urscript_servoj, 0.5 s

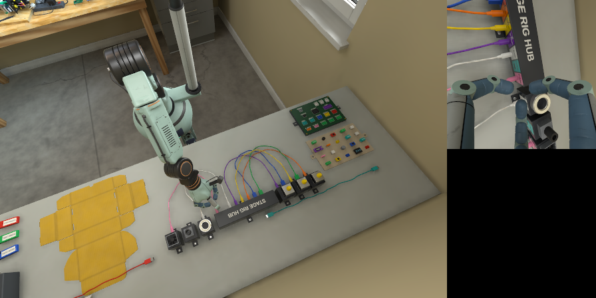R joints -3 20 113 51 18 -5, 540 89 130, 43 27 -86, 74 -65 17, 26, tips 0 -21 133, 18 10 133, -18 10 133. Torso joints 282. Base. Camera 742 89 1019, -42 13 -90, 38 92 -4
servoj([-0.0472, 0.3566, 1.9752, 0.8975, 0.3182, -0.0929])
rq_move(209)
set_thumb([0.000, -0.021, 0.133])
set_index([0.018, 0.010, 0.133])
set_middle([-0.018, 0.010, 0.133])
set_torso([0.282])
set_base([0.000, 0.000, 0.0000])

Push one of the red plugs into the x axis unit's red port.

servoj([0.2665, 0.5045, 1.7128, 0.7805, 0.7702, -0.5093])
set_index([0.017, 0.010, 0.133])
set_middle([-0.019, 0.011, 0.133])
set_base([0.000, 0.000, 0.0001])
